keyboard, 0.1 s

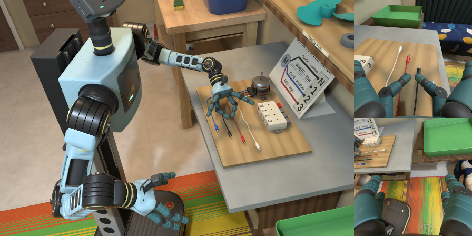R -69 730 506, 71 64 31, 24 19 -95, 112, tips 19 -66 131, 19 66 131, -19 66 131, -19 -66 131. L 141 853 981, 26 46 -85, -96 0 -29, 112, tips 19 92 115, 19 -92 115, -19 -11 131, -19 11 131. Base. Camera 947, -5 66 75, 100 8 0

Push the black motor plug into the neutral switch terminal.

L> a2 f7 s2 e2
